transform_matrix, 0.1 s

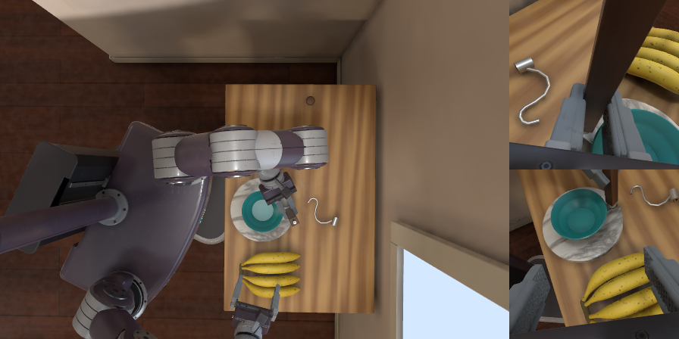R 367 -51 1033, -14 67 -73, 98 19 -2, 94. L 365 163 921, 67 -52 -54, -61 -79 0, 21. Base. Camera 245 255 2172, -2 -2 -100, 90 43 -3
right matrix: -0.129 0.982 -0.140 0.367 0.721 0.190 0.666 -0.051 0.681 -0.015 -0.732 1.033; gripper: 0.094
left matrix: 0.426 -0.610 0.668 0.365 -0.324 -0.793 -0.516 0.163 0.844 0.003 -0.536 0.921; gripper: 0.021
base: 0.000 0.000 0.000

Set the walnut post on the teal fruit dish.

right matrix: -0.129 0.982 -0.140 0.367 0.721 0.189 0.666 -0.051 0.681 -0.015 -0.732 1.032
left matrix: 0.427 -0.610 0.667 0.365 -0.324 -0.792 -0.517 0.163 0.844 0.005 -0.536 0.921; gripper: 0.000
